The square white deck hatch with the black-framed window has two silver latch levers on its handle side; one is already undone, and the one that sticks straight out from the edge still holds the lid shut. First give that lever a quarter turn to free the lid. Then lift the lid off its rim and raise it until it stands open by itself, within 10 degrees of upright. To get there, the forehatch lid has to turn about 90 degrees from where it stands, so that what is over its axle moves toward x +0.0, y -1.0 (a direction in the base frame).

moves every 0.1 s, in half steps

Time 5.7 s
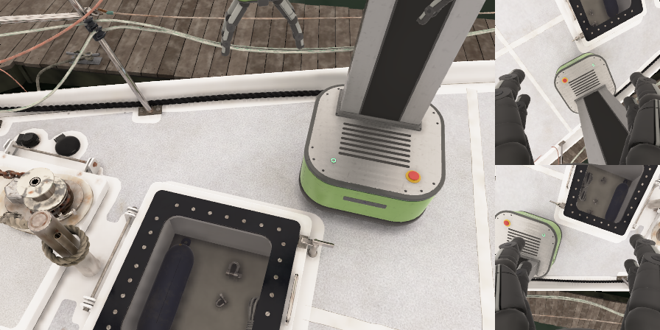C556 R507627411505599485400503491126t518426647i518574647m482574647r482426647e564590461 L592605385484599499428489568126t518574647i518426647m482426647r482574647e655574433

Lt500499500i500501500m500501500r500499500
R495502495500496502500t500505500i500495500m500495500r500505500 L498504500500498500500t500494500i500506500m500506500r500494500
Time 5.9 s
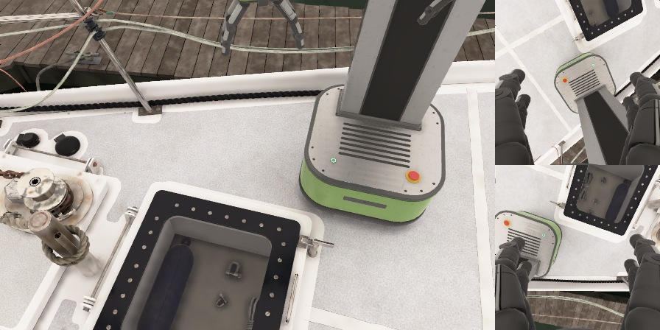C556 R507627410505599485400503491126t518426647i518573647m482573647r482426647e564590461 L592605385484599499428489568126t518573647i518427647m482427647r482573647e655574433

R489506486502488502500 L493510497498494502500t500488500i500512500m500512500r500488500
R487508473501480504500t500504500i500496500m500496500r500504500 L485518493495488503500t500489500i500512500m500512500r500488500
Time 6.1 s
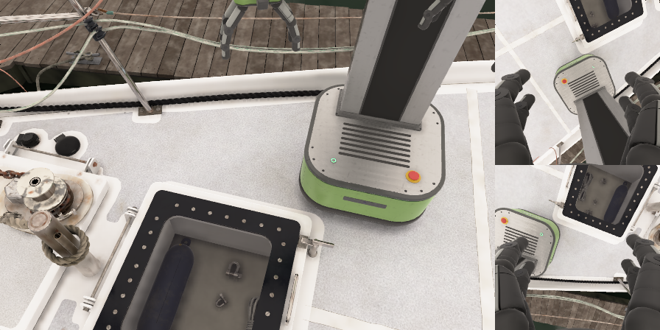C556 R505628409504599486401502486122t518431647i518569647m482569647r482431647e563590460 L591607385483599498426489566114t518565647i518435647m482435647r482565647e655575432

R490508466502472509500t500503500i500496500m500496500r500504500 L479524492493482505500t500491500i500511500m500511500r500489500
R497506463502466513500t500503500i500496500m500496500r500504500 L479528492493478507500t500494500i500511500m500511500r500489500
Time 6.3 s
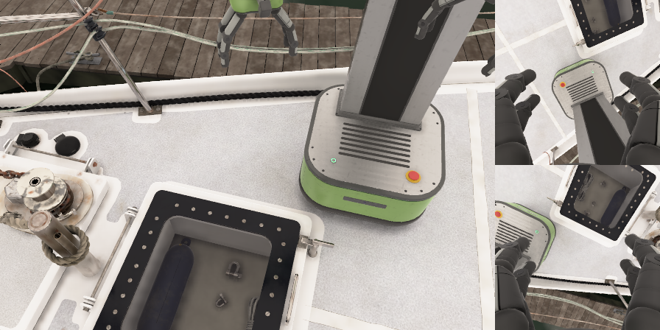C556 R505628406503599487402500478120t518432647i518568647m482568647r482432647e561590458 L589609384482598495423489563105t518561647i518440647m482440647r482560647e654578432

R507502465502464513500t500503500i500496500m500496500r500504500 L479528494494474509500t500495500i500511500m500511500r500489500
R517498467502464513500t500503500i500496500m500496500r500504500 L480528496494472509500t500495500i500511500m500511500r500489500
